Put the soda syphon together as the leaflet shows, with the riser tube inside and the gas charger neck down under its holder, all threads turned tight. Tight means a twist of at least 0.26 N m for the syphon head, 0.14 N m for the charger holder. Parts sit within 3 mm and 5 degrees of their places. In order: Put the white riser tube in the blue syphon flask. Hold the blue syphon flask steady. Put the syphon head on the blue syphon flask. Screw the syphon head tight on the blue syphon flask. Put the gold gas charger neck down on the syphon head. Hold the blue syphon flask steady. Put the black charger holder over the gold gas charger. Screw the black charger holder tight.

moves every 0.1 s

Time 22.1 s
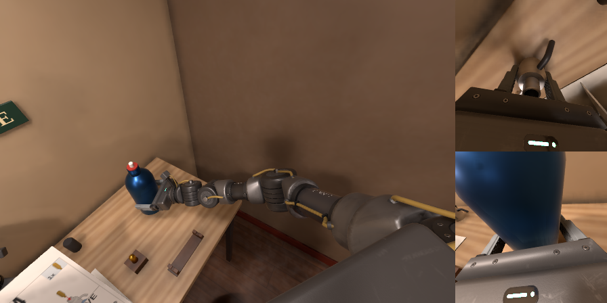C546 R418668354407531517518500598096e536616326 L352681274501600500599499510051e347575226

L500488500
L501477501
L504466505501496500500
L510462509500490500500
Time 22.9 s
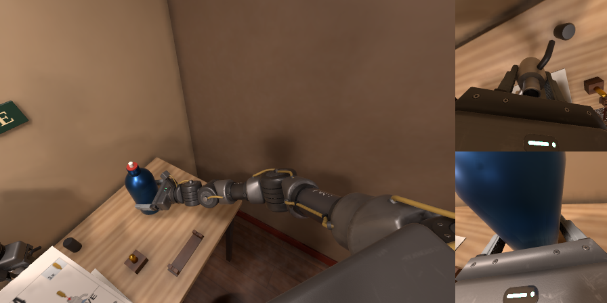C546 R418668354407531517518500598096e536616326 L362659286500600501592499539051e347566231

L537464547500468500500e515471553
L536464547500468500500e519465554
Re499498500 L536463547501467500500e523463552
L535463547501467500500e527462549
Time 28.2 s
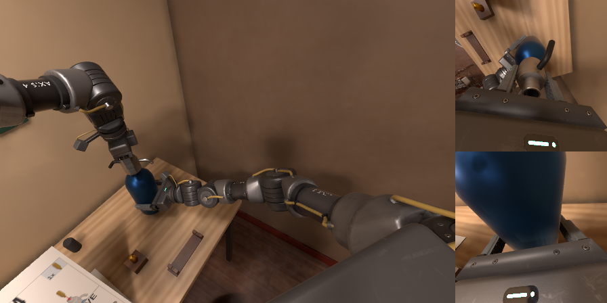C546 R418668354407532517518500598096e536615326 L422624354501600500464500593051e410533295

L501500499500561500500e501502501
L500500500500560500500e500504501
L499500500499560500500
L500500499500559500500e502500501
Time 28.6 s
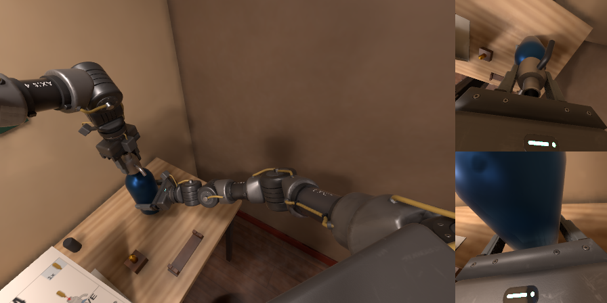C546 R418668354407532517518501598096e536615326 L422624354501600499542500591051e410533296

L500500499500560500500e500501500
L499500499500560500500e500503501
L499500500500561500500e501502501
L500500500500561501500e501500500
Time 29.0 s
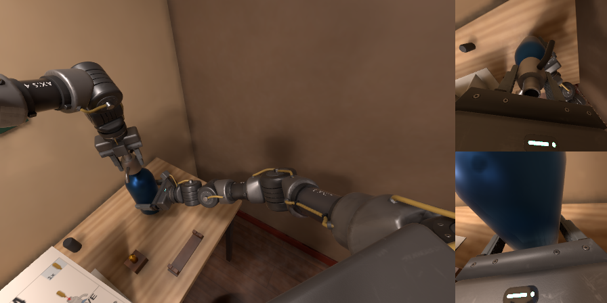C546 R418668354407532517518501598096e536615326 L422624354500600499594500533051e410533295

L500500500500560501500e501500500
L500500500501560500500
L499500500501560500500e499500500
L500500500501560500500e499500500
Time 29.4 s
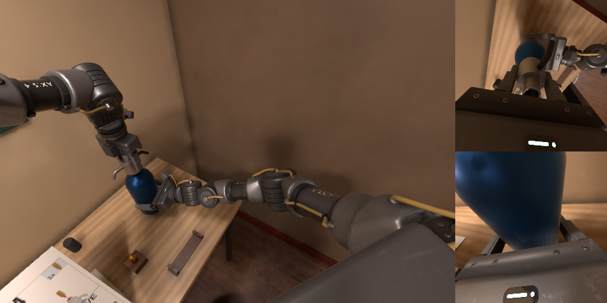C546 R418668354407531517518500598096e536615326 L422624354500600500590500456051e410532295

L500500501501560500500e498502500
L500500501501561500500e500501501
L501500501501561500500e500499500
L501500501501560500500e500499500
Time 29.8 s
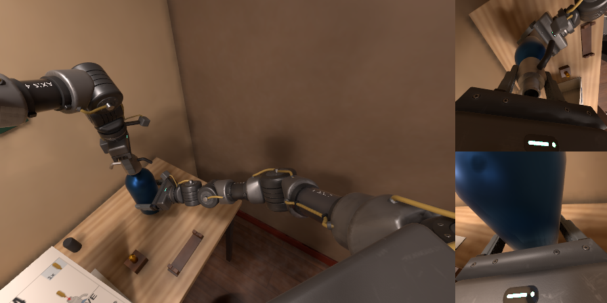C546 R418668354407531517518500598096e536616326 L422624354500600500531500405051e410533295

L501500501501551500500
L500500501501537500500
L500500500501520500500
hold
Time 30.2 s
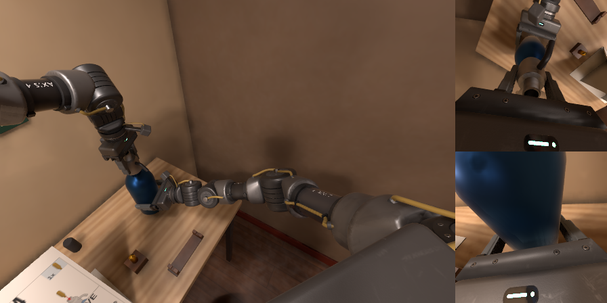C546 R418668354407531517518500598096e536616326 L422625354499600500488500401051e411531295

hold
hold
L501500500501500500519
hold
hold
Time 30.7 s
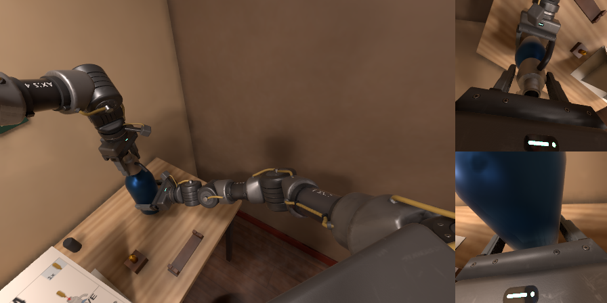C546 R418668354407531517518500598096e536615326 L422625354500600500486500401068e411531295

L500500500
L500492500
L500477500500500499500
L501468499500494499500
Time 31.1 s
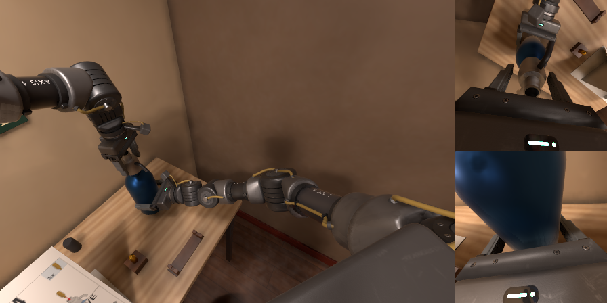C546 R418668354407531517518500598096e536615326 L422622354500600501487501401070e411529295

L500470499500484500500
L500482499500469500500
L500491501500453500500
L500498500500441500500
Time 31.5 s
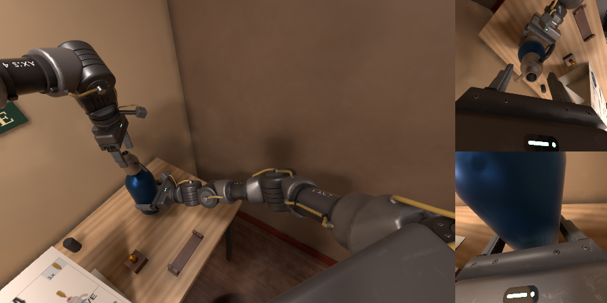C546 R418668354407531517518500598096e536615326 L422613354500600501523501403070e410526293

L500500499499437500500
L500500499500437500500
L500500499500437500500e500504501
L500500499500436500500e501498500
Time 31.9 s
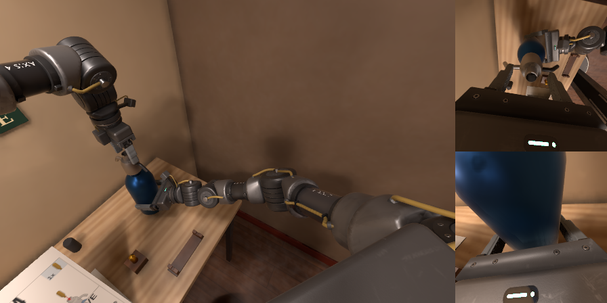C546 R418668354407531517518500598096e536615326 L422613354500600500587500452070e409530294

L500499499500436500500e502497500
L501499500500436500500e501500500
L500500500500437500500e501502501
L500500500500436500500e502500501
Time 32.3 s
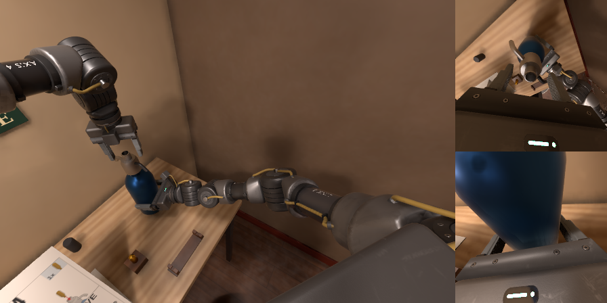C546 R418668354407531517518500598096e536615326 L422613354500600500595500533070e410530294

L500500499500436500500e501498500
L501499499500437501500e501498499
L501499499500437500500e501501501
L501499499500437500500e500502501
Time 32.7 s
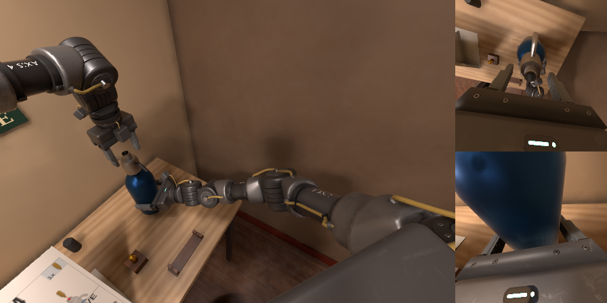C546 R418668354407531517518500598096e536615326 L422613354500600500539500592070e410530295

L500500499500436500500e500500500
L500500499500436500500e500500500
L500500499500437500500e500500500
L500499500500437500500e500500500
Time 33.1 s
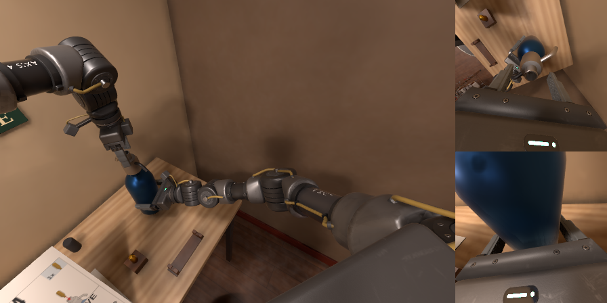C546 R418668354407531517518500598096e536615326 L422613354500600500457500590070e410530295

L500499500500437500500e500500500
L500500500500436500500e499501500
L500500499500437500500e499500500
L500502499500436500500e498502500
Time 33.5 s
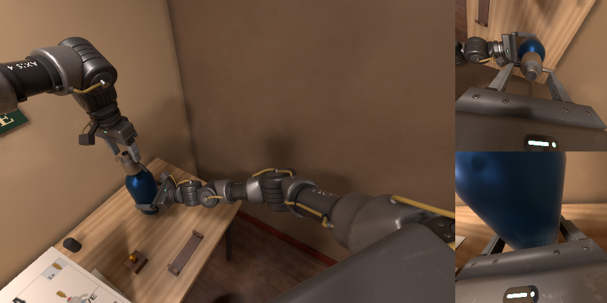C546 R418668354407531517518500598096e536616326 L422613354500600500404500528070e410530295

L500505499500436500500e497505500
L500511500500446500500e497510501
L500518500500464500500
L501521499500481500500
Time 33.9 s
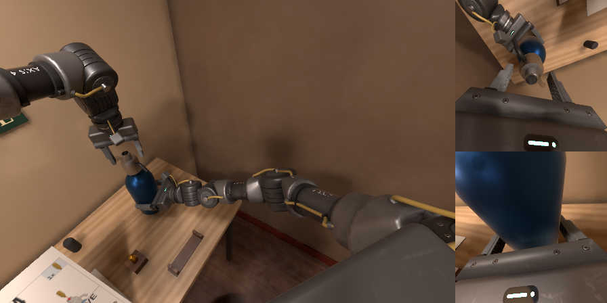C546 R418668354407531517518500598096e536616326 L422616354500600500407500463070e409533295

L501518499
L500511500501498500460
L500505500500500500460
L500501499500501500460
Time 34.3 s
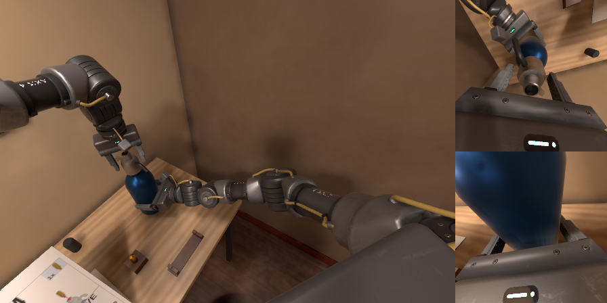C546 R418668354407531517518500598096e536615326 L422622354500600500412500453070e408537296

hold
L501499499500500500460
L501499500500500500490
L501499500500500500490
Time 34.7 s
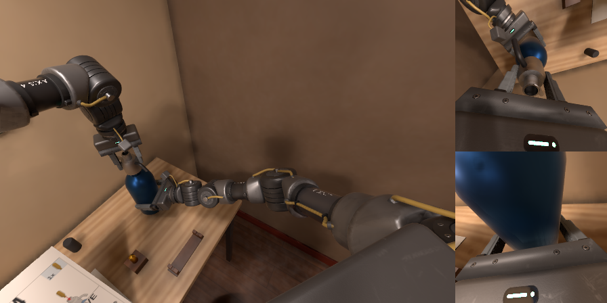C546 R418668354407531517518500598096e536615326 L422623354500600500412500453051e408537296

L501499500500500500490
hold
hold
hold
hold
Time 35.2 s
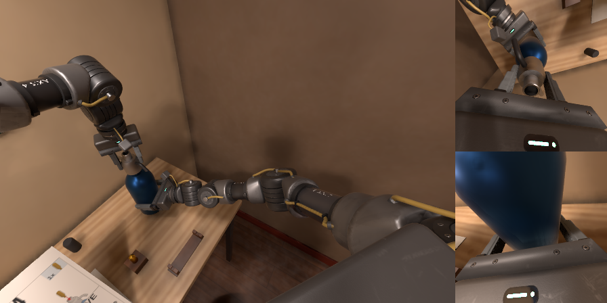C546 R418668354407531517518500598096e536615326 L422623354500600500412500453051e409537296

L500499499501513499500
L500499499501528499500
L500499500500544500500
L501499500500554500500
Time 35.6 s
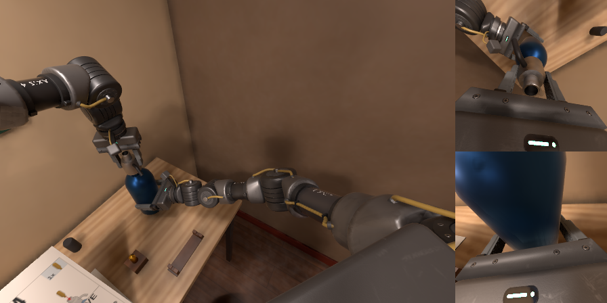C546 R418668354407531517518500598096e536615326 L422623354500600499400500491051e409536296

L501500500500560500500e507485499
L501500499500561499500e504489499
L501500499500561500500e503495500
L500500500500561500500e500501500
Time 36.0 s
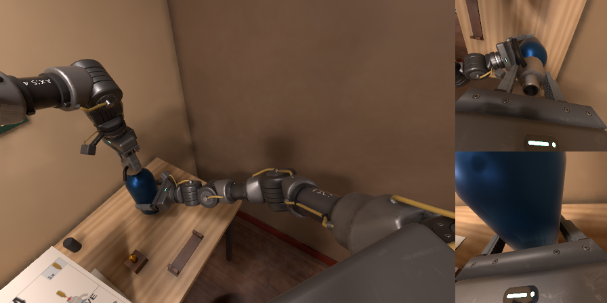C546 R418668354407531517518500598096e536615326 L422623354500600500418500558051e410532295

L500500500500561500500e500503501
L500500500500561500500
L500500499500561500500e500499500
L500500500500561500500e500500500
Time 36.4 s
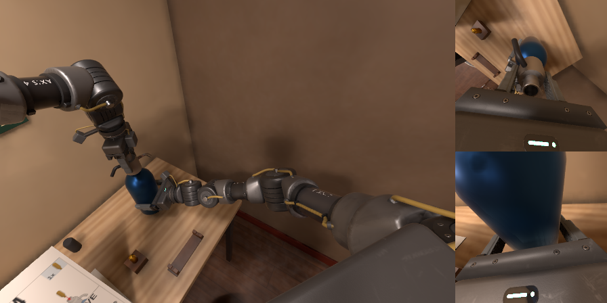C546 R418668354407531517518500598096e536615326 L422623354500600500486500599051e410532295

L500500500500560500500e499502500
L500500500500561500500e500500500
L500500500500561500500e500500500
L500500500500561500500e500499500
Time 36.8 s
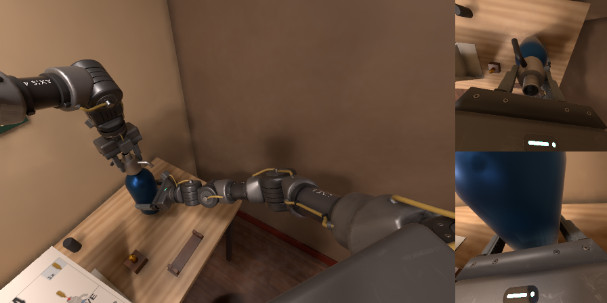C546 R418668354407531517518501598096e536615326 L422623354500600500570500572051e410532295

L500500500500562500500e499501500
L500500500500561500500e498500499
R500499499 L500500500500560500500e500500500
L500500500500561500500e501498500
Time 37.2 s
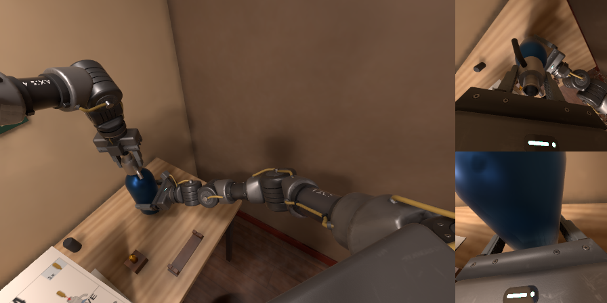C546 R418668354407531517518501598096e536615326 L422623354500600500600500499051e410532295

L501500500500561500500e499499499
L501500500500562500500e500500500
L500500500500561500500e498501499
L500500500500558500500e498501499
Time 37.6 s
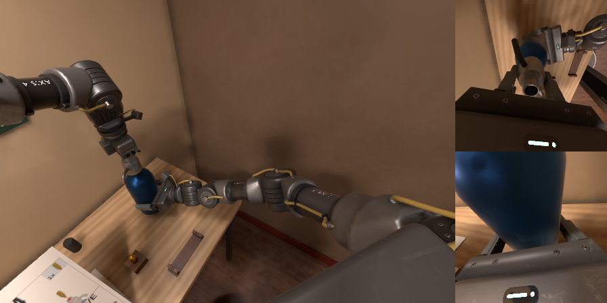C546 R418668354407531517518501598096e536615326 L422623354500600500568500427051e410532295

L500500500501544500500
L501500500501529500500
L501500500500514500500
hold
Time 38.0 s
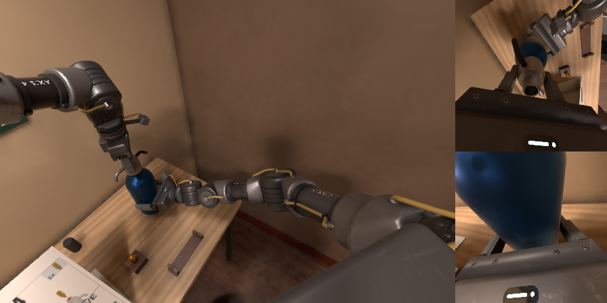C546 R418668354407531517518501598096e536616326 L422623354500600500538500408051e410531295

hold
hold
L500500500501500500519
hold
hold
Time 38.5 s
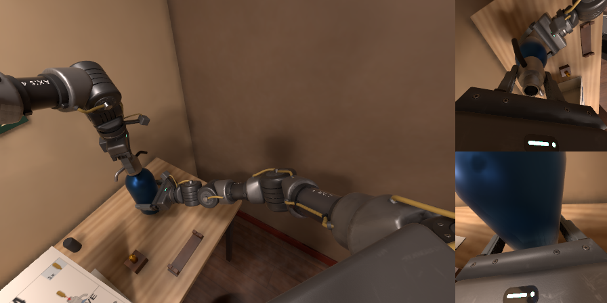C546 R418668354407531517518500598096e536616326 L422623354500600500538500408051e410531295

hold
hold
hold
hold
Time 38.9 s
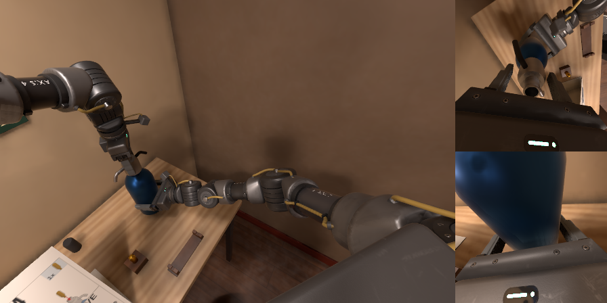C546 R418668354407531517518500598096e536615326 L422623354500600501538501408070e410531295

hold
L500497499
L500488499
L500479499500498500500
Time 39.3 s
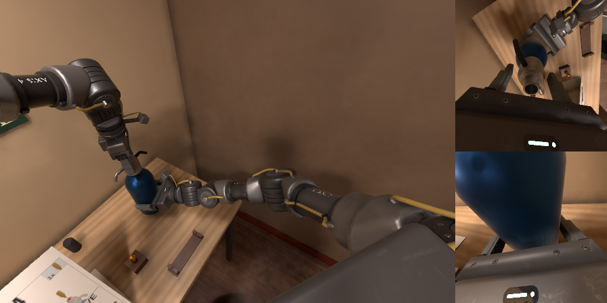C546 R418668354407531517518500598096e536615326 L422622354500600501538501408070e410530295

L500475500500489500500
L500478500500478500500
L500487500500462500500
L500494500500449500500
